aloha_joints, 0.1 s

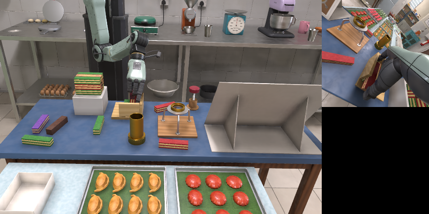R joints -50 3 116 -27 -93 34, 442 305 73, 1 -8 -100, 99 13 0, 83, tips 19 -13 147, 19 126 148, 8 54 84, -13 49 76. Torso joints 659. Base. Camera 1510 513 602, -88 -8 -47, -11 99 3
[-0.879, 0.054, 2.026, -0.479, -1.615, 0.587, 0.72, 0.019, -0.013, 0.147, 0.019, 0.126, 0.148, 0.008, 0.054, 0.084, -0.013, 0.049, 0.076, 0.659, 0.000, 0.000, 0.000]

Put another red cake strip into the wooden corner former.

[-0.887, 0.049, 2.028, -0.491, -1.606, 0.592, 0.72, 0.019, -0.012, 0.148, 0.021, 0.126, 0.148, 0.008, 0.053, 0.089, -0.013, 0.048, 0.079, 0.659, 0.000, 0.000, 0.000]
